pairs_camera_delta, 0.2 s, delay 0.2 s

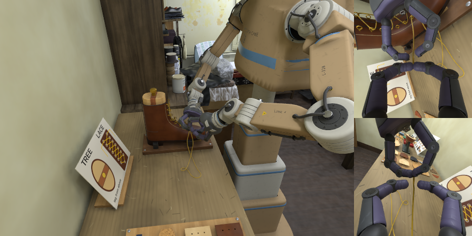R 62 56 830, -11 68 -73, -94 -30 -14, 15, tips 0 -16 130, 0 15 131. L 61 57 820, -54 33 77, 66 73 15, 0, tips 0 8 130, 0 -6 131. Base. Camera 642, -5 -86 -51

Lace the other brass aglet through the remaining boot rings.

R: position x=-2 y=+0 z=-2 grip=+1 thumb thumb_x=+0 thumb_y=+0 thumb_z=+0 index index_x=+0 index_y=+1 index_z=+0 | L: position x=+0 y=+0 z=+0 thumb thumb_x=+0 thumb_y=-10 thumb_z=-7 index index_x=+0 index_y=+15 index_z=-10 | base forward=+0 left=+0 turn_left=+0.0
